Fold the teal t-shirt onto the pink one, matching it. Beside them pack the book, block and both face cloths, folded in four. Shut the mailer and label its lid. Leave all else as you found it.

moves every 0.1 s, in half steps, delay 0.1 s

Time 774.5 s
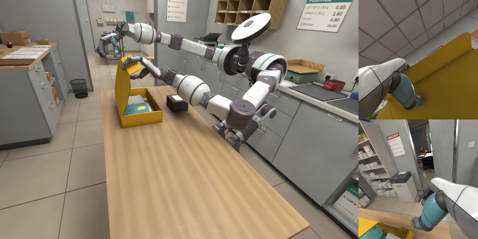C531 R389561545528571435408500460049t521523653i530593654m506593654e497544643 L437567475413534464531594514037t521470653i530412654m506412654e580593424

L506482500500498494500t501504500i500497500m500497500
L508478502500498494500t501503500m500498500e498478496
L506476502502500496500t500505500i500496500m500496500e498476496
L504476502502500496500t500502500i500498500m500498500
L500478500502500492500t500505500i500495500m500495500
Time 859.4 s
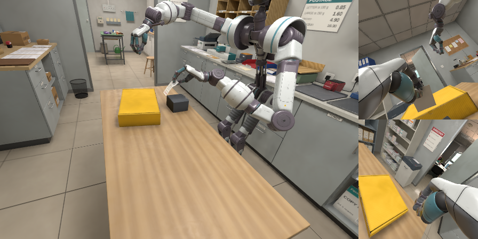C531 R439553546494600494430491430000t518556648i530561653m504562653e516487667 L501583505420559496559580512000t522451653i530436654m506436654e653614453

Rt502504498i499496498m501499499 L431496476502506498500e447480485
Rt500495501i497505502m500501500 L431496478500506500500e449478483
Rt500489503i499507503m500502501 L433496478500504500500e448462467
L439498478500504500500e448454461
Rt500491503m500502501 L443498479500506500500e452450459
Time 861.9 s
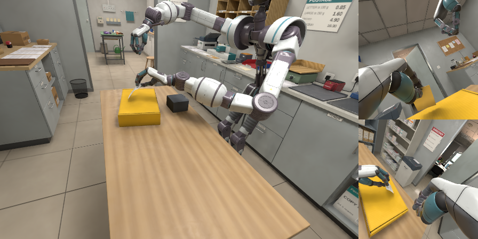C531 R439553546494600494430491429000t519554648i533562654m505563654e516487667 L450588490420560506560579510000t521451652i530436654m506435654e612587438

L506514502510494503500
Rt501507498i499495497m501497498 L506512502510494503500
Rt504522492i498485493m501492496 L508514502508494502500
Rt506533485i497479488m501489493 L508514500
Rt504525489i497484492m501492496 L508514502502498500500
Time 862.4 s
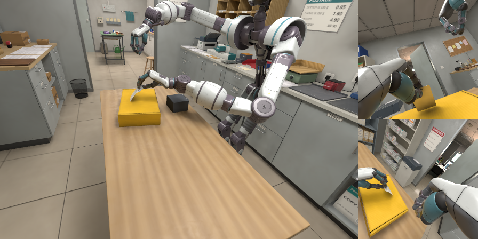C531 R439553546494600494430491430000t519553649i533561653m505562654e516487667 L452590491419558507558579519000t521451652i530436654m506435654e615595444

Rt504515493i499489495m502495497 L506512502
Rt506508497i506491497m502497499 L508514502
Rt504500499i505496499m501499500 L508516500500500498500
Rt501493502i500503502m500502501 L508514500
Rt500491502i499505502m499502501 L506512502
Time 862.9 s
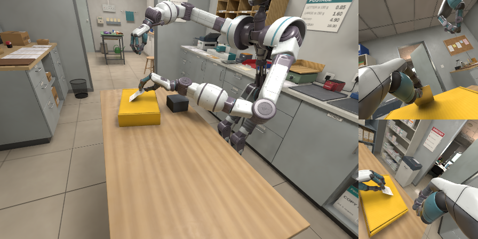C531 R439553546494600494430491429000t519555648i533562654m505563654e516487667 L454595491419558507558579520000t521451652i530436654m506435654e617598445

Rt500492502 L508514502500500498500
Rt500498501i499500500m500501500 L508512502
Rt502515495i499489495m501495497 L506512502500500498500
Rt505529489i497479490m502490495 L506514502500500496500
Rt505529486i498480489m502489494 L506514500502500496500
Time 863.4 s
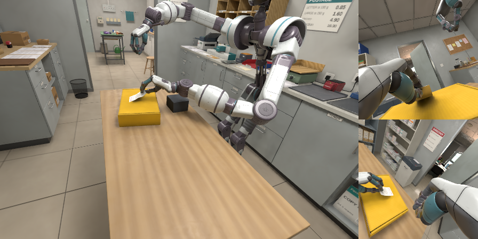C531 R439553546494600494430491430000t519553649i532561654m505563653e516487667 L456598492420560507560578520000t521451652i530436654m506435654e619599445

Rt505520491i500485493m501493497 L506514500
Rt505512495i505489496m501496498 L506512500500500498500
Rt503505498i502494498m500498499 L506512500500500496500
Rt501496501i498504502m500501500 L504510500
Rt500490503i499506503m500502501 L504512500500500498500e504504504
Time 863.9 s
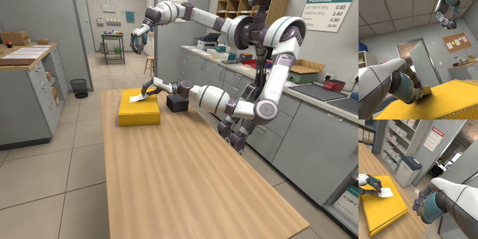C531 R439553546494600494430491429000t519557648i533560653m505563654e516487667 L458601492422562507562576521000t521451652i530436654m506435654e620599444

Ri500505502 L502510500500500498500e504504504
Le502502502
Rt502507498i499494497m500497499 L500500500
Rt504522491i499488493m501492496
Rt505532485i499483490m502489494 L500500500
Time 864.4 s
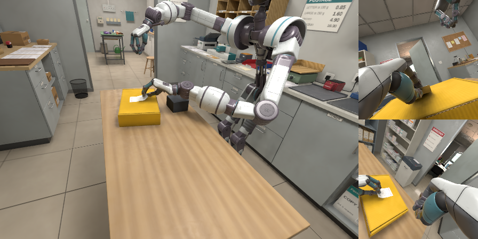C531 R439553546494600494430491430000t519550650i532559654m505563654e516487667 L458603492422563508563575521000t521451652i530436654m506435654e621599445

Rt504522490i498488493m501494496 Lt501491497i500507497m500503498
Rt504511495i501492496m501496498 L500502500t500498499i500502499m500501499
Rt503504498i503496498m500498499 Lt500501500i500499500m500499500
Rt500495502i498504502m500501501 L500502500
Rt500490503i499506503m500502501 Lt500501500i500499500m500499500
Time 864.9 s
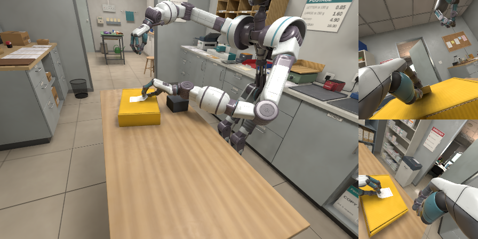C531 R439553546494600494430491429000t519556648i533561653m505563654e516487667 L458603492422563508563575521000t521453652i530435654m506435654e621599445

Lt500501500i500499500m500499500
Lt500504500i500496500m500496500
Rt501507498i499494498m500497499 Lt500505500m500496500
Rt503523492i498484493m501492496
Rt505533485i498478488m502489494 Lt500503500
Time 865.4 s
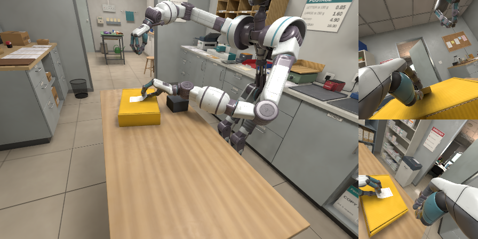C531 R439553546494600494430491430000t519551649i532562655m505563654e516487667 L458604492422563508563575521006t521457652i530431654m506430654e621599445

Rt504524489i497484491m501492495 Lt500504500i500496500m500497500
Rt504515493i500489494m501495497 Lt501506500i500494500m500494500
Rt505508497i506492497m501496498 Lt501506500
Rt504500500i506496500m501499500 L502500500t501504501
Rt501492502i500503502m500501501 Lt501505501i500496500m500497500
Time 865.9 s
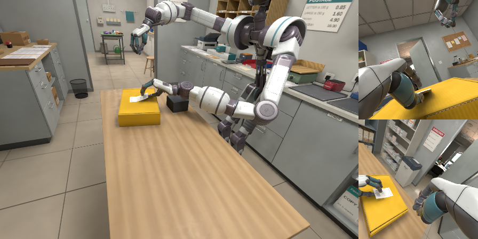C531 R439553546494600494430491430000t518557648i532561653m505563654e516487667 L458604492422563508563575521018t521463652i530426654m506425654e621599445

Rt500490502i499505502m500502501 L502500502t501504501
Rt500492502 L504498502
Rt501498501i499500500m500500499 L506498502
Rt503515496i499489495m501494497 L508500502t501497500
Rt505529489i497479490m501490495 L510500503t501491498i500504499m500502499
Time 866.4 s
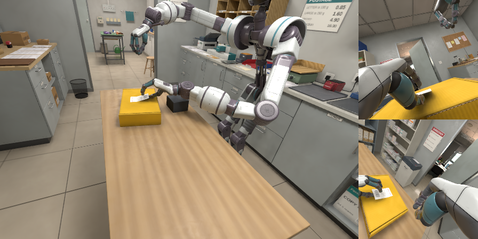C531 R439553546494600494430491430000t519548650i532564655m505565654e516487667 L459603492422563508563575521026t521468653i530422654m506422654e622599445

Rt505530487i498480490m501490495 L514498503t501485497i499507498m500504499
Rt504520491i500485493m501494497 L516498503t501485497i499508498
Rt505513494i505489495m501496498 L516500503t499504501i500495501m500497501
Rt503505497i502494497m501498499 L516500505
Rt501496501i498503502m500500501 L516500503t499509502
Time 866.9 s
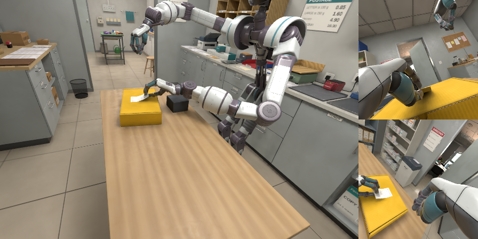C531 R439553546494600494430491429000t519557648i534559652m505563654e516487667 L463603493422563507563575521013t522457652i530425653m505423654e624600444

Rt500490503i499506503m500502502 L510500503
Ri500505502m500502501
Ri500503501
Rt502507498i499495498m500497498
Rt504523492i498484493m501492496 L496498498
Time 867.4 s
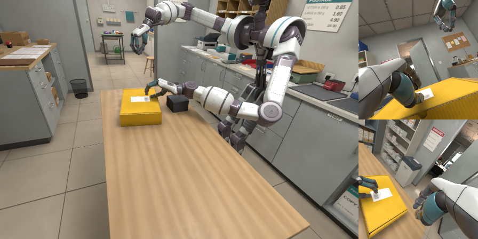C531 R439553546494600494430491430000t519547651i532566656m505565655e516487667 L465603494422563508563575521022t521463653i530421654m505421654e626600443

Rt506533485i498477488m502489494 L486492497500500498500
Rt504524489i497483491m501492496 L478488495
Rt504515493i500488494m501495497 L470490494500500498500
Rt505508496i506491496m501497498 L464494494500500498500
Rt503500499i505496499m501500500 L456496491502500498500
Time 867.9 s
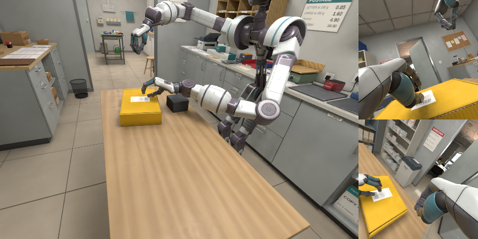C531 R439553546494600494430491430000t517556648i527564654m504562654e516487667 L460601492423563507563574521022t521463653i530421654m505421654e622597442

Rt500493502i500503502m500502501 L451496489502500498500e459488512
Rt500491502i500504502m500503501 L445498487500500498500e455488513
Rt500492502 L443498487500500498500e453484513
Rt501498501i499500500m500500501 L449500489e457484512
Rt503515496i498489496m501494498 L457498489e465486512
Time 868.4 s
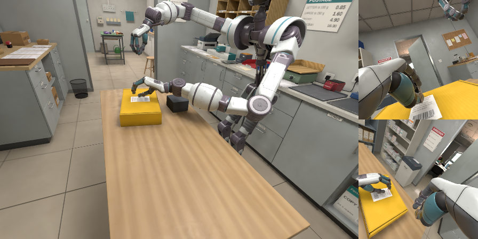C531 R439553546494600494430491430000t519547650i533566655m505565655e516487667 L445601489424565508565573522022t521463653i530421654m505421654e610594445

Rt505529488i496480490m501489494 L470502492e477494511
Rt505530486i498480489m501489493 L480504495e485498511
Rt503520491i498486493m501494496 L488510497e491504510
Rt504511495i502489496m501497499 L490510497e493504510
Rt503504498i503493498m501499500 L496512500e498506508
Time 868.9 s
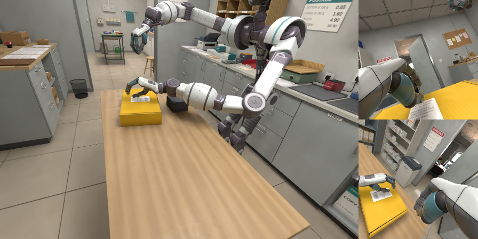C531 R439553546494600494430491430000t518556648i529563654m504561653e516487667 L438602488424565508565573522022t521463653i530421654m505421654e604592448

Rt500496501i498501501m500501501 L498508500e500506506
Rt500491502i498505502m500503501 L502510498e502506504
Rt500492502 L500508498e502506504
L500506500e502504504
Rt501507499i499495498m501497499 L500508502e502504504
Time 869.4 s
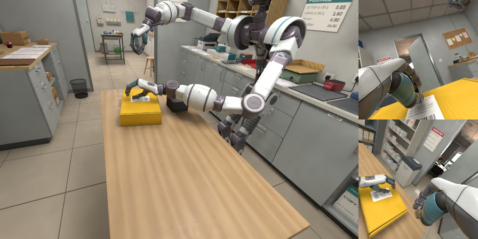C531 R439553546494600494430491430000t519548650i532565655m504565655e516487667 L438605488424565508565573522022t521463653i530421654m505421654e604593450

Rt503522492i499485493m501492496 L500504500e500502502
Rt505532485i498478488m502488493 Le500502500
Rt504524489i497483491m501492495 Lt500502501
Rt504515494i499489495m501495498 Lt500503501
Rt506508497i506492497m501497499 Lt500504501
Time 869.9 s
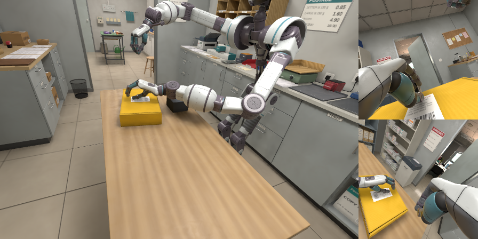C531 R439553546494600494430491430000t515556648i525563653m504563653e516487667 L438605488424565508565573522020t522461653i530421654m505421654e604594450

Rt504500499i505496499m501499499 L500504500
Rt501493502i500503502m500501501 Lt499504501
Rt500490502i500505502m500502501 L500500502t499505501
L500496502
Rt501498501i499500500 L502492500t499506501
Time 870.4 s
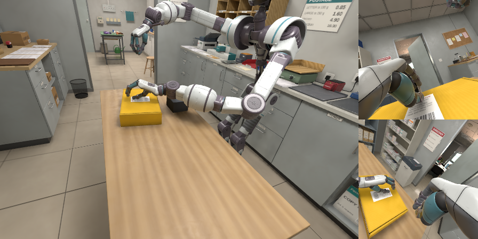C531 R439553546494600494430491430000t519551649i533564655m505564655e516487667 L438605488424565508565573522020t521461653i530421654m505421654e604594450

Rt503515495i498489495m501495497 L506490500
Rt505529489i496479490m501490495 L520492503t500503500
Rt505529486i498480489m501489494 L532496506t501498499
Rt503520492i497487494m501494497 L538498508e529510490
Rt503510495i499492496m501496498 L534500508t501497500e526510494
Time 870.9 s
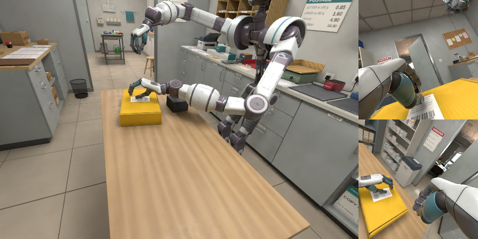C531 R439553546494600494430491429000t517557647i530561653m504562653e516487667 L443603489424565508565573522024t521465653i530421654m505421654e607593447

Rt503503499i501496499m501499500 L520506505e516508497
Rt500495501i498502501m500501500 L508512502t500499500e508508502
Rt500490503i499505503m500503502 L502514502e504508504
Ri500504502m500502501 L500512500e502506504
L500508500500500498500e502504504
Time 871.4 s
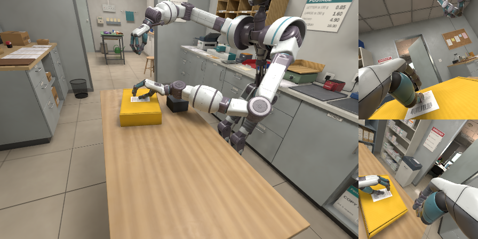C531 R439553546494600494430491430000t519554648i532563655m504564654e516487667 L447605490424565508565573522021t522462653i530421654m505421654e611596447

Rt501506498i499494497m501497498 L500504500t499503501e500502502
Rt503522492i498484493m501492496 L500500502t499504501e500498498
Rt505532485i498479488m502489494 L502496500t499505501
Rt504524489i496484492m501492496 L502490500
Rt504515493i500489495m501495497 L506488502t499505501
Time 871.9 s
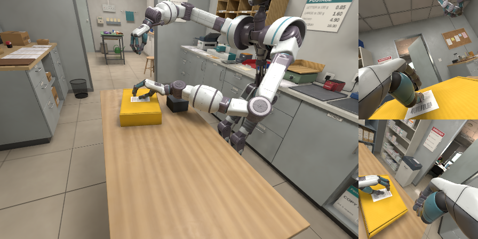C531 R439553546494600494430491430000t516556648i528561653m505563654e516487667 L447605490425566508566572522021t521462653i530421654m505421654e611596446

Rt505508496i506492497m501496498 L520492505t500502500
Rt503500499i503497499m501499499 L532496506t500499500
Rt501493502i499505502m500501501 L538500508
Rt500491503i499506503m500502502 L534500508t500498500
Rm500502501 L520504505
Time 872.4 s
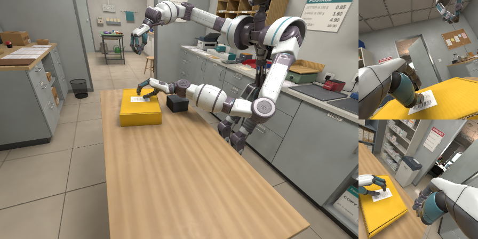C531 R439553546494600494430491429000t519553648i533563654m505564654e516487667 L455603491425566508565572522023t521464654i530421654m505421654e616596444

Rt501498501i499500500m500500499 L508508500
Rt503515495i498488495m501495497 L502514500
Rt505529489i497479490m501490495 L500516500
Rt505529486i498480489m501490494 Lt500501500
Rt505520491i502485492m501493497
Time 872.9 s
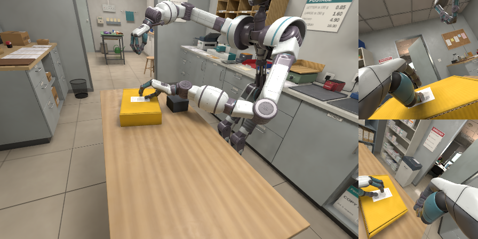C531 R439553546494600494430491430000t517554649i526563654m504562653e516487667 L457605492425565508565572522019t521460653i530421654m505421654e618597444

Rt505513494i506489495m502496498 Lt500504500
Rt503505498i501495498m501499500 Lt500505501
Rt500498500i497502502m500499500 L500502500t500506501
Rt500494501i499505502m500502500 L500496500t499507501
R500498500t500487503i501510503m500507501 L500488500t499507501
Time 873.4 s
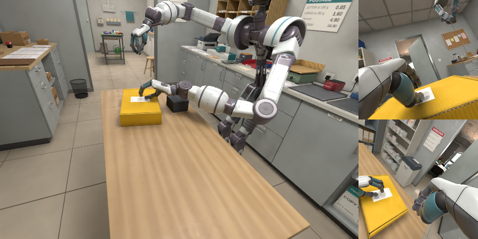C531 R439553546494600494430491430000t519557647i533560653m504563654e516487667 L457605492425566508565572522019t522461652i530421654m505421654e618597444

R502498502t500483504i502517504m499511502 L502484500t499506501
Ri501512502 L504480500t500501501
R504498502t500492502i500508500m501506500 L504478500t500498500
R504498502t501496501i499503499 L504476500t501499499i500498500m500497500e500494496
R502498504t501496501i498504499m501504499 L504476500e500494494
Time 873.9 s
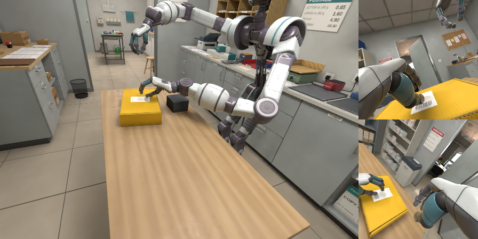C531 R439552546494600494430491430015t519540651i534576656m504575655e516487668 L457600492425566508565572522024t521465654i530421654m505421654e618595441

R502500504t501497501 L508476498t500501500i500497500m500497500
R504498504t501496501i498504500m500505500 L512472497t500503500i500497500m500497500
R504496504i498503500 L514468493i500497500m500497500
R504496506t501495500i498505499m501506500 L519466491t500504500i500496500m500496500
R504498508t501498500i499502499m501502500 L523466491t500502500m500498500e510464465
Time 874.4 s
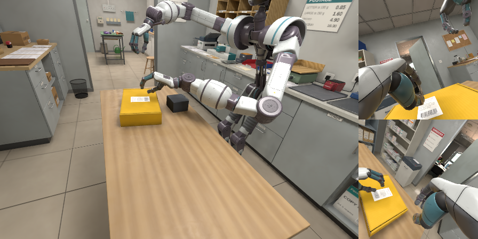C531 R440552547494600494430491430025t520535653i531581656m505580655e517486669 L460594491425566508565572522031t521468653i530417654m505416654e619592438

R503496510t501496500i500504500m500504500 L523466489t500504500i500496500m500496500e507442450
R505496510t501498501i500502500m500502500 L523466487i500498500m500498500e505428444
R505498510t501495501i500505500m500505500 L527466486t500505500i500496500m500495500e505422444
R505496512t500498501i499502500m500502500 L527468486t500502500i500498500m500498500e507420446
R505494512t500496500i499504500m500505500 L527470486t500505500i500495500m500495500e509422450
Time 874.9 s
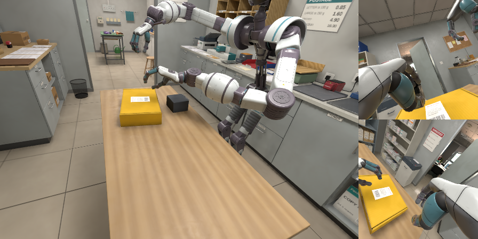C531 R441551550494600494430491430038t521529653i530587655m506587655e518486672 L467584487425565508565573522043t521473653i530411654m505410654e621577426

R505496510t500499500i500501500m500501500 L529472486t500502500i500498500m500498500e511428457
R503498510t500496500i500504500m500504500 L529478484t500505500i500495500m500495500e514436463
R503496510t500499500i500501500m500501500 L527480484t500502500i500498500m500498500e516444469
R505494510t500496500i500504500m500504500 L525482485t500505500i500495500m500496500e517452475
R505496510t500499500i500501500m500501500 L527486486t500502500i500498500m500499500e521460479
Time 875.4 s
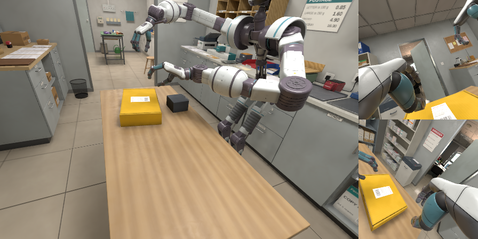C531 R443550553494600494430491429045t521526653i530591655m506591655e519487675 L475577483425565508565573522052t521478653i530405654m505405655e624559415

R505496510t500496500i500504500m500504500 L529484484t501505500i500496500m500496500e525464479
R507496510t500499500i500501500m500501500 L531486482t501502500i500499500m501498500e529468480
R507496510t500496500i500504500m500504500 L531488480t500505500i500496500m501495500e531470482
R507494510t500499500i500501500m500501500 L531486478t500502500i500498500m500499500e533472482
R507494512t500495500i500504500m500504500 L533488478t500504500i500496500m500496500e537476484
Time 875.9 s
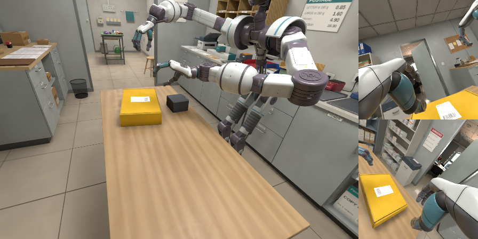C531 R444548556494600494430491429053t521522653i530595655m505595655e521486678 L483573478425565508565573522063t521484653i530401654m506400655e631550410

R507496512t501498500i500501500m500501500 L535492478t500501500i500499500m500499500e539480484
R507492510t501496500i500504500m500504500 L533486478t500504500i500496500m500496500e541480486
R507496512t500499500i500501500m500501500 L535492478t500502500i500499500m500499500e541484488
R505492512t500496500i500504500m500504500 L533488476t500505500i500496500m500496500
R507498512t500498500i500501500m500501500 L533494478t500501500i500499500m500499500
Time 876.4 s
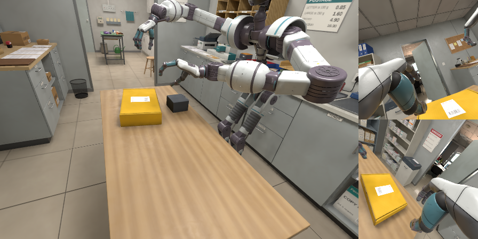C531 R446547559494600494430491430060t521518653i530599655m505599655e523487681 L492570472425566508565572522070t521487653i530397654m506397655e642544406

R507496510t500495500i500504500m500504500 L531490478t500504500i500496500m500496500
R507496510t500498500i500501500m500501500 L531492480t500501500i500499500m500499500
R507496510t500496500i500504500m500504500 L529494482t500504500i500496500m500496500
R506496508t500498500i500502500m500502500 L527496482t500501500i500499500m500499500
R504496508t500495500i500505500m500505500 L525494481t500504500i500496500m500496500
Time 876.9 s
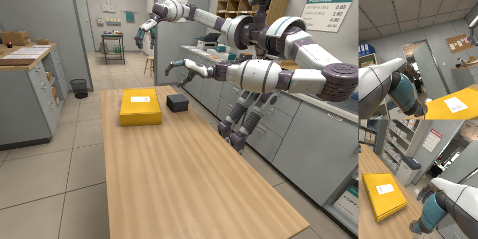C531 R448546562494600494430491430068t521513654i530602655m505602655e525487684 L500568467425566508566572522077t521491653i530393654m506393655e653541403

R504498508t500498500i500502500m500502500 L523496483t500501500i500499500m500499500
R506498506t500496500i500504500m501504500 L523496485t500504500i500496500m500496500
R506498504 L521496487t500501500i500499500m500499500
R504498504t500495500i500505500m500505500 L519496487t500504500i500496500m500496500
R504500506t500497500i500502500m500502500 L519498489t500501500i500499500m500499500
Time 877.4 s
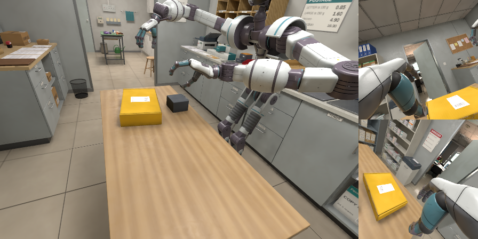C531 R450545564494600494430491430079t521508654i530608655m506608655e527487686 L506567462425566508566572522085t521495653i530389654m506389655e661538402

R504500504t500495500i500504500m500505500e503512510 L517498489t500504500i500496500m500496500
R504500504t500497500m500503500e502510506 L515496489t500502500i499499500m500499500
R504500504t500494500i500506500m500506500 L515498491t500504500i499496500m500496500
R504496504t500492500i500508500m500507500 L512498493t500507500i500494500m500493500
Rt500490500i500510500m500510500 L508500494t500510500i500491500m500490500
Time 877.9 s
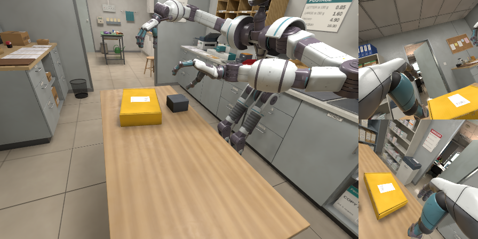C531 R451545565494600494430491429092t521502654i530614655m506614655e527489688 L511566460425566508566572522093t521499653i530385655m506385655e667536402

Rt500490499m500510499 L502500498t501510500i500491500m500490500
Rt501491498i500509498m500510499 Lt501509499m500491500
Li500495499
Ri500504499
Rt500499500
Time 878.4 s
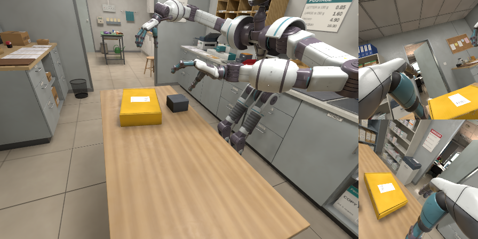C531 R451545565494600494430491430119t522487652i530629653m506630654e528488688 L512566459425566508566572522119t522514652i530372654m506370655e668535402

hold
hold
hold
hold
hold
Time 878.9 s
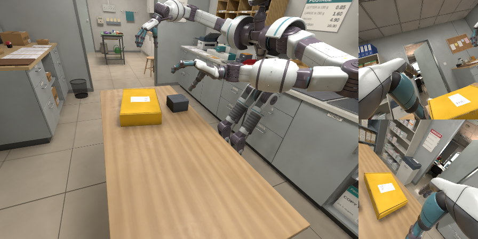C531 R451545565494600494430491430119t521486652i530630653m506630654e528488688 L512566459425566508566572522119t522514652i530371654m506370655e668535402

hold
hold
hold
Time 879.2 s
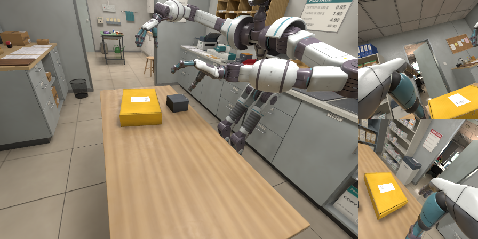C531 R451545565494600494430491430119t521486652i530630653m506630654e528488688 L512566459425566508566572522119t522514652i530371654m506370655e668535402

hold
hold
hold
hold
hold
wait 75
done
